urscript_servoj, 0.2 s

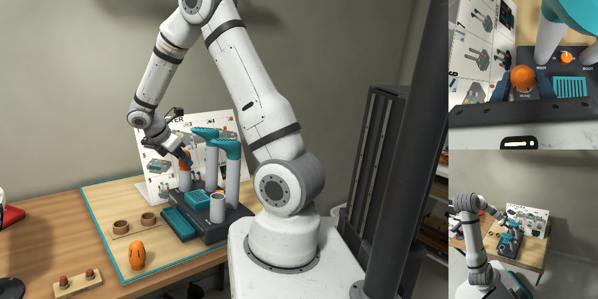R joints 42 29 116 -47 57 -43, 295 -393 178, -51 -36 -78, -57 82 0, 40. Torso joints 528. Base. Camera 228 565 574, -6 -94 -35, -100 5 3
servoj([0.7304, 0.4983, 2.0265, -0.8238, 0.9862, -0.7434])
rq_move(161)
set_torso([0.528])
set_base([0.000, 0.000, 0.0000])

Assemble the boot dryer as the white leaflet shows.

servoj([0.7305, 0.5090, 2.0294, -0.8310, 0.9758, -0.7311])
rq_move(185)
set_base([0.000, 0.000, -0.0003])
